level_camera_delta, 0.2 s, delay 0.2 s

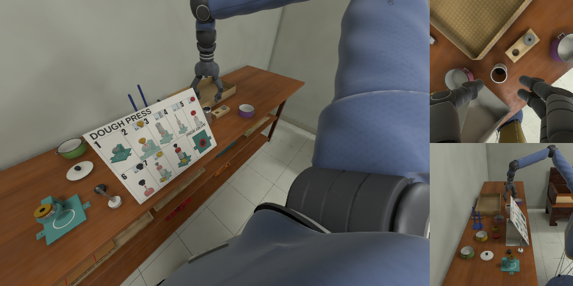R -38 376 690, -2 100 7, 100 2 -4, 70, tips 0 -47 176, 15 45 178, -15 46 178. Base. Camera 1354, 0 73 69, 100 0 0

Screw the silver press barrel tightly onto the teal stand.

R493532503493494498501t500500500i500500500m500500500 B500500500
